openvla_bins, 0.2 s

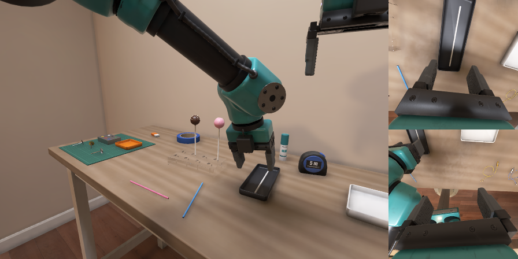R 227 -91 282, 1 97 24, 89 10 -44, 94. L 151 79 487, 28 88 39, 83 -2 -55, 64. Camera 280, -1 -97 -24

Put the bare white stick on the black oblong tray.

128 128 128 128 128 128 255 127 126 127 127 128 129 255
